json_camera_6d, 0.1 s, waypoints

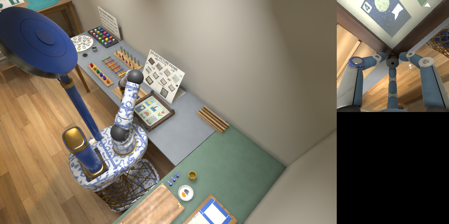R -328 -53 1658, -1 60 80, -58 65 -49, 33, tips 0 -25 146, 21 12 146, -22 12 147. Base. Camera 2186, 0 -59 -81
{"arm": {"position": [-0.328, -0.053, 1.658], "rotation": [0.811, 0.473, -0.345, -0.585, 0.648, -0.488], "gripper": 0.033, "thumb": [0.000, -0.025, 0.146], "index": [0.021, 0.012, 0.146], "middle": [-0.022, 0.012, 0.147]}, "base": [0.000, 0.000, 0.000]}

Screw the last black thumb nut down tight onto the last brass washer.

{"arm": {"position": [-0.327, -0.052, 1.659], "rotation": [1.000, -0.015, 0.019, 0.023, 0.802, -0.597], "gripper": 0.023, "thumb": [0.000, -0.018, 0.146], "index": [0.014, 0.008, 0.146], "middle": [-0.018, 0.011, 0.146]}, "base": [-0.001, 0.000, 0.000]}
